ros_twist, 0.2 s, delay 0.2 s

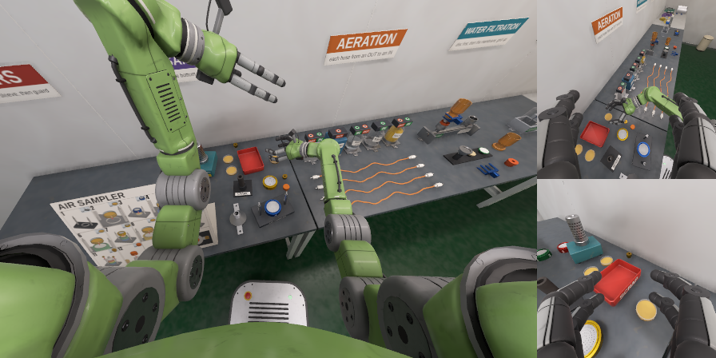R 694 -9 149, 47 77 -44, 85 -53 -1, 68, tips 18 -42 147, 18 41 147, -18 41 147, -18 -42 147. L 547 44 530, 51 -64 -57, -78 -63 0, 126, tips 18 74 147, 18 -74 147, -18 -74 147, -18 74 147. Base. Camera 106 2 740, 57 2 -82, 3 -100 0

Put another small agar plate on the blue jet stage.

right_twist: {linear: {x: 0.080, y: 0.001, z: -0.170}, angular: {x: -0.04, y: 0.06, z: -0.33}}
right_gripper: {position: 0.068}
right_thumb: {thumb_x: 0.000, thumb_y: 0.000, thumb_z: 0.000}
right_index: {index_x: 0.000, index_y: 0.000, index_z: 0.000}
right_middle: {middle_x: 0.000, middle_y: 0.000, middle_z: 0.000}
right_ring: {ring_x: 0.000, ring_y: 0.000, ring_z: 0.000}
left_twist: {linear: {x: 0.002, y: 0.001, z: -0.001}, angular: {x: 0.00, y: 0.00, z: 0.00}}
left_gripper: {position: 0.126}
left_thumb: {thumb_x: 0.000, thumb_y: 0.000, thumb_z: 0.000}
left_index: {index_x: 0.000, index_y: 0.000, index_z: 0.000}
left_middle: {middle_x: 0.000, middle_y: 0.000, middle_z: 0.000}
left_ring: {ring_x: 0.000, ring_y: 0.000, ring_z: 0.000}
cmd_vel: {linear: {x: 0.000, y: 0.000}, angular: {z: 0.00}}
